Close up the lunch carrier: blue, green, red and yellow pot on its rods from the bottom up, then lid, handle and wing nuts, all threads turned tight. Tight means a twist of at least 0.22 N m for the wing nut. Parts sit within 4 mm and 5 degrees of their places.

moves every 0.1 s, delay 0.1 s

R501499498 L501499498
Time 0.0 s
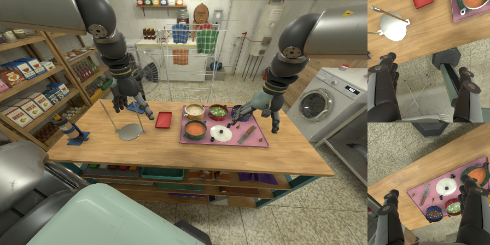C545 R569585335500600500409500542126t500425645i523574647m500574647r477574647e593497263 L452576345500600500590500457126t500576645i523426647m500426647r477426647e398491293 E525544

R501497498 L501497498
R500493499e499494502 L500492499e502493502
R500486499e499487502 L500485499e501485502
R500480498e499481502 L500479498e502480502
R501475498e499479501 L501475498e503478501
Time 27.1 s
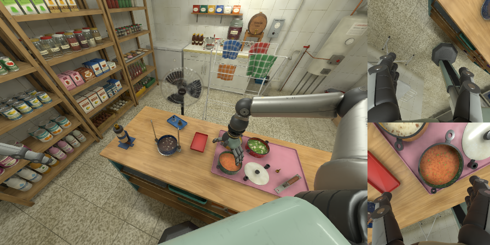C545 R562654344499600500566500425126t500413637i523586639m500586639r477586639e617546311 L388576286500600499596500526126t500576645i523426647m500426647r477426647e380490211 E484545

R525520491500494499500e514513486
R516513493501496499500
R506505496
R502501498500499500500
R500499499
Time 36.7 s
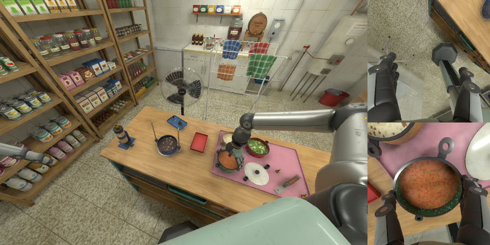C545 R569669343500600500574500433126t500422643i523572647m500577645r477572647e620556307 L388576286500600499596500526126t500576645i523426647m500426647r477426647e380490211 E484545

R481449505500506500500e496483505
R471454509500509500500e485482516
R465460511500511500500
R460463512500512500500e472480525
R459464512500513500500e467470525
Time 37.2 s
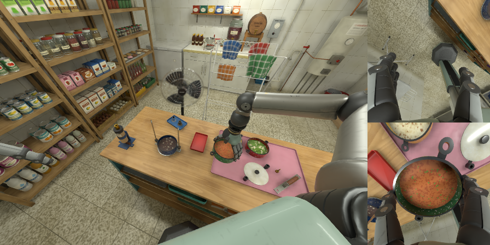C545 R558644347499600501565501424126t500422643i523571647m500577645r477572647e617548311 L388576286500600499596500526126t500576645i523426647m500426647r477426647e380490212 E484545

R460463512500513500500e464466523
R461464511500513500500e463466519
R460464511500513500500e461469517
R459464512500513500500e459468514
R457467513500512500500e457473513
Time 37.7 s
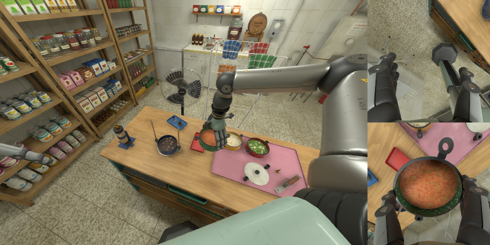C545 R536626354500600500544500410126t500422643i523571647m500576645r477572647e599531322 L388576286500600499596500526126t500576645i523426647m500426647r477426647e380490211 E484545

R456472513500512500500e455476511
R453477514501511501500e451479509
R451481515501510500500e449486509
R451487515500509500500e449495509
R451493515500508501500e448501508
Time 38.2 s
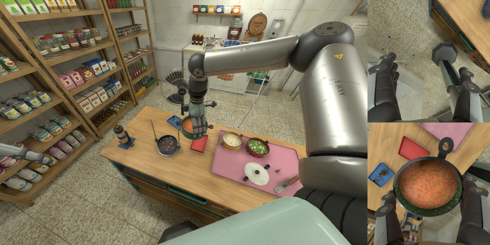C545 R511612362500600500523500403126t500422643i523571647m500576645r477572647e574518328 L388576286500600499596500526126t500576645i523426647m500426647r477426647e381490211 E484545

R451496515501508501500
R450498515501508500500
R450498515501507500500
R453501514501506500500
R464510511501505501500
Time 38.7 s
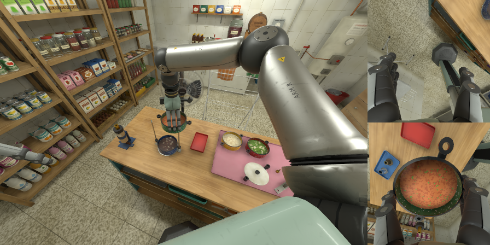C545 R484611371500600500509500400126t500422643i523571647m500576645r477572647e545521330 L388576286500600499596500526126t500576645i523426647m500426647r477426647e381490211 E484545

R477518507501504501500
R492519504
R500515501
R503508499
hold
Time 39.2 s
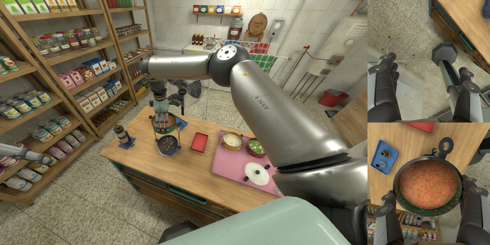C545 R472620375500600500503500400126t500422643i523571647m500576645r477572647e531529329 L389576285500600499596500526126t500576645i523426647m500426647r477426647e381490211 E484545

R501497499500500500500
hold
hold
hold
hold
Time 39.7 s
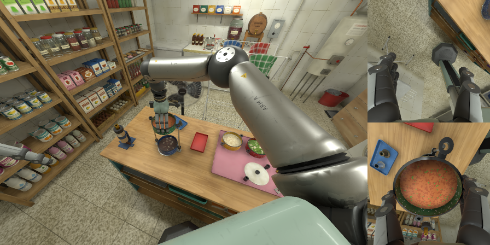C545 R472621375500600500503500400126t500422643i523571647m500576645r477572647e530530330 L388576285500600499596500526126t500576645i523426647m500426647r477426647e381490211 E484545

hold
hold
R503497498
hold
R503498498
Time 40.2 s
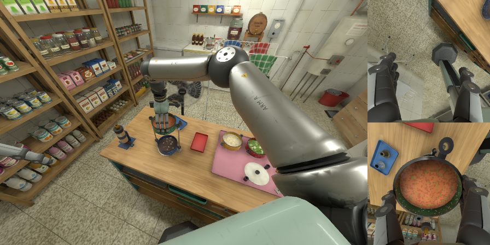C545 R472621375500600500503500400126t500422643i523571647m500576645r477572647e530530330 L388576285500600499596500526126t500576645i523426647m500426647r477426647e381490211 E484545

hold
hold
hold
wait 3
R502501498
R502505497
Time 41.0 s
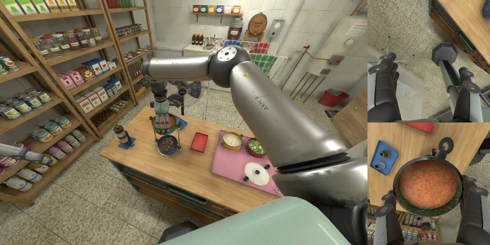C545 R472621375500600500503500400126t500422643i523571647m500576645r477572647e531530330 L388576285500600499596500526126t500576645i523426647m500426647r477426647e381490211 E484545

R502506498
R502505498
R502509498
R502514498
R502524499
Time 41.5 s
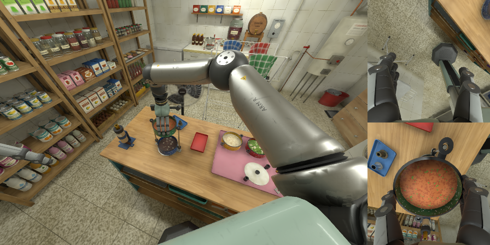C545 R473626374500600500503500400126t500422643i523571647m500576645r477572647e531532330 L388576285500600499596500526126t500576645i523426647m500426647r477426647e381490211 E484545

R502533499
R502538499
R502538499500500500500
R502539498
R502537498
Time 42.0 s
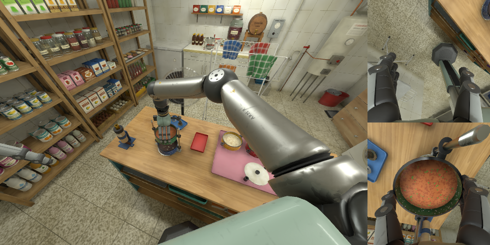C545 R473646374500600500503500400126t500422643i523571647m500576645r477572647e529544332 L388576285500600499596500526126t500576645i523426647m500426647r477426647e381490211 E484545

R502532498i500487504m500479506r500485504
R502526499
R502518499
R502511498
hold
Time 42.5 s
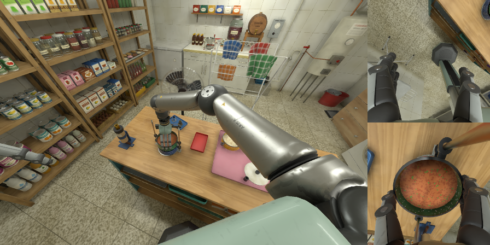C545 R473661374500600500503500400126t500422643i523572647m500576645r477572647e525556331 L388576285500600499596500526126t500576645i523426647m500426647r477426647e381490211 E484545

R501499499
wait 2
R502499499t500523507i500490503m500485505r500489503
Rt500508503i500497501m500495502r500496501
R502498498t500499500i500501500m500501500r500500501
R502496498r500501500
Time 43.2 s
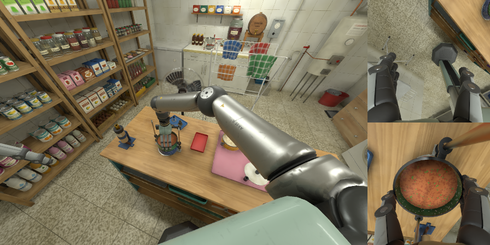C545 R473662375500600500503500400126t500421643i523572647m500577645r477572647e525557331 L388576286500600499596500526126t500576645i523426647m500426647r477426647e381490211 E484545

R501489499i500501500m500500499
R501480499t500501500m500500499r500501500e499486501
R502469499t500498499i500503499m500503498r500503499e502476501
R502459499t500495496i500507496m500507496r500507496e504474500
R502451498t500492495i500510493m500509494r500510494e504471499
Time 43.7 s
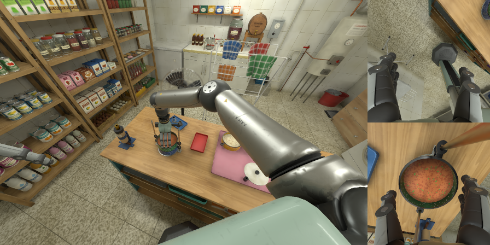C545 R473655374500600500503500400126t500420643i523574647m500578644r477575646e527550331 L388577286500600499596500526126t500576645i523426647m500426647r477426647e381491211 E484545

R501445498t500493495i500510494r500509494e504469498
R502445499m500504498e501469496
R504447498t500498499m500501500
R515453498500498500500i500501499
R529461498500497500500
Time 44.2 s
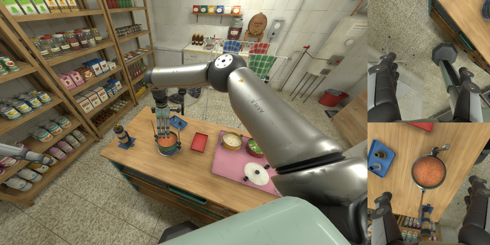C545 R473626374500600500503500400126t500412637i523585640m500587639r477585640e531532331 L388576286500600499596500526126t500576645i523426647m500426647r477426647e381491211 E484545

R544479498499495500500m500499500
R552494498499494500500
R557501498500494500500
R555503497500494500500
R556504496499493500500
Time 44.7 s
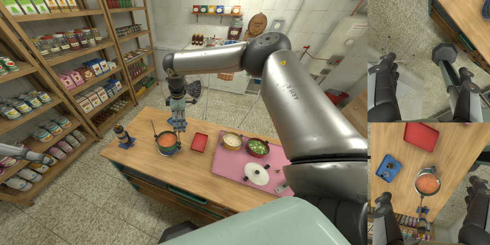C545 R495616374500600500512500401126t500412638i523586640m500586639r477585640e554523332 L388576286500600499596500526126t500576645i523426647m500426647r477426647e381491211 E484545

R554506496499493499500e541498494
R554509497500493499500e540499492
R554511498500493500500e540503492
R554514497500493500500e538506491
R554517497500493500500e536511491
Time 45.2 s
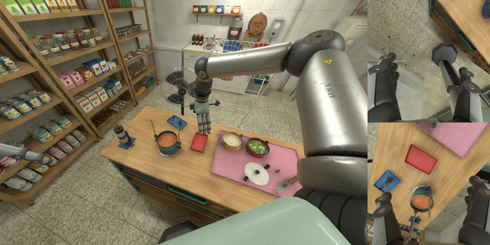C545 R525620372500600500525500403126t500412638i523586640m500586639r477585640e580523328 L388576286500600500596500526126t500576645i523426647m500426647r477426647e381491211 E484545

R553519497500492500500e538518490
R552520497500492500500e534519490
R551521497500492500500e532517488
R549520497500492500500e529520488
R551521497500492500500e530520485
